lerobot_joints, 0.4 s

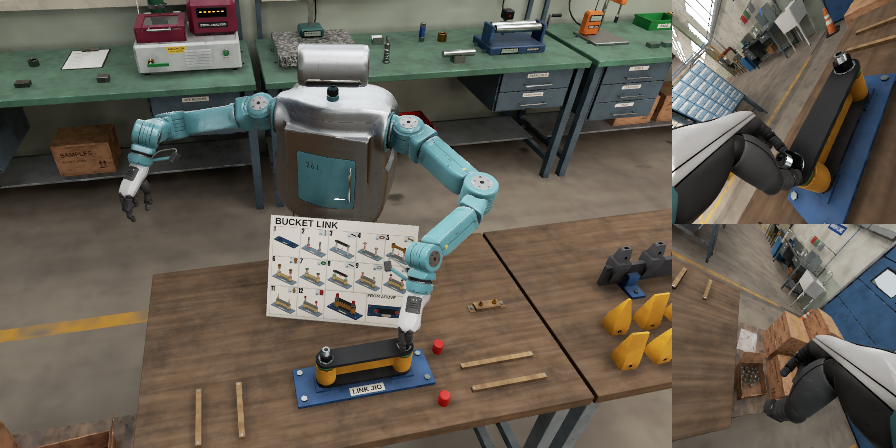R joints 63 70 -36 105 63 -82 33, 521 -423 272, 0 0 -100, 99 -14 0, 26, tips 15 19 124, 15 75 125, 6 44 74. L joints 83 56 -83 83 59 -53 40, 615 371 131, 0 1 -100, -100 -7 0, 14, tips 16 -27 124, 15 -66 125, 6 -45 62. Torso joints 308. Base. Camera 1416 432 1118, -75 -23 -62, -31 95 2
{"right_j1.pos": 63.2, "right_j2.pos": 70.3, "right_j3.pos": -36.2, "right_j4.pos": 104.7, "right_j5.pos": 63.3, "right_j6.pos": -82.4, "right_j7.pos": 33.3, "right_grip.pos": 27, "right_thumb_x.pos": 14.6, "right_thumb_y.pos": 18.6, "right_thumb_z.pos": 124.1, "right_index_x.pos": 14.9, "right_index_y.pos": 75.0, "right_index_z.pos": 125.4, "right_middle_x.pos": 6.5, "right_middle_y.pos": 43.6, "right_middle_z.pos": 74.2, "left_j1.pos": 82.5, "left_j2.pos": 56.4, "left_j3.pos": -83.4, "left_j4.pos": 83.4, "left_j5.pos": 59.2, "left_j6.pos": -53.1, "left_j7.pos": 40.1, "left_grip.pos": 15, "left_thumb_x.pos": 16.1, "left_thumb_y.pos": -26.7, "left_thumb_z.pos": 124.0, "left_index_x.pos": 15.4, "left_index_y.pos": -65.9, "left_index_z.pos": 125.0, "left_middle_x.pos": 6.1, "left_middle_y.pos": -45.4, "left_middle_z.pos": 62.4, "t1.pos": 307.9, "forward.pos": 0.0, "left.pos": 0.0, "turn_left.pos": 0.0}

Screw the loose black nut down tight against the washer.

{"right_j1.pos": 63.2, "right_j2.pos": 70.3, "right_j3.pos": -36.2, "right_j4.pos": 104.6, "right_j5.pos": 63.2, "right_j6.pos": -82.5, "right_j7.pos": 33.3, "right_grip.pos": 27, "right_thumb_x.pos": 14.6, "right_thumb_y.pos": 19.0, "right_thumb_z.pos": 124.2, "right_index_x.pos": 14.8, "right_index_y.pos": 74.9, "right_index_z.pos": 125.4, "right_middle_x.pos": 6.5, "right_middle_y.pos": 43.7, "right_middle_z.pos": 74.4, "left_j1.pos": 81.4, "left_j2.pos": 56.9, "left_j3.pos": -80.9, "left_j4.pos": 76.3, "left_j5.pos": 80.0, "left_j6.pos": -46.7, "left_j7.pos": 3.7, "left_grip.pos": 0, "left_thumb_x.pos": 16.3, "left_thumb_y.pos": -46.1, "left_thumb_z.pos": 118.6, "left_index_x.pos": 17.6, "left_index_y.pos": -48.4, "left_index_z.pos": 119.9, "left_middle_x.pos": 6.2, "left_middle_y.pos": -45.4, "left_middle_z.pos": 62.3, "t1.pos": 307.9, "forward.pos": 0.0, "left.pos": 0.1, "turn_left.pos": 0.0}
